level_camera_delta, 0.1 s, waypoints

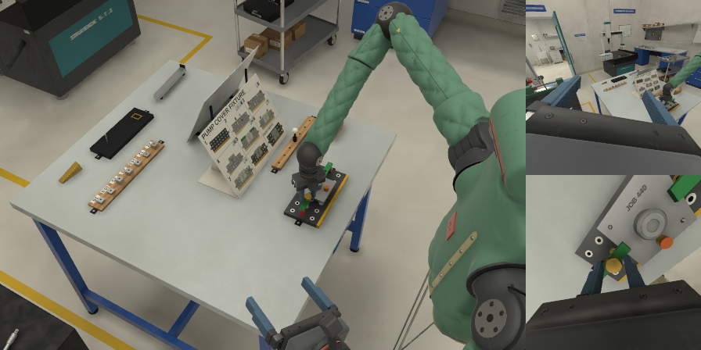R 124 1408 1181, 0 100 0, 91 0 41, 36. L 10 797 443, -53 7 85, 82 30 49, 110. Base. Camera 1491, -2 74 67, 100 3 0

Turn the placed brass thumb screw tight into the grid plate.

R500501499500402500501 L499501498500500500500 B500500500
